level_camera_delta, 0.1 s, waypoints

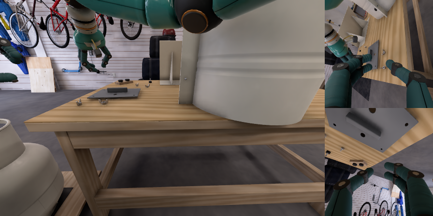R -268 12 486, -27 73 63, -78 21 -58, 22, tips 0 -20 146, 12 19 146, -12 19 147. L -309 6 231, 62 42 66, 6 82 -58, 28, tips 0 24 146, 12 -22 147, -12 -21 146. Base. Head -2 23. Camera 761, 0 39 92, 100 0 0

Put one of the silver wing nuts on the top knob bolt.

R526517458483470467501t500501500i500500500m500499500 L500500500500500500499t500501500i500500500m500501500 B500500500 E497500
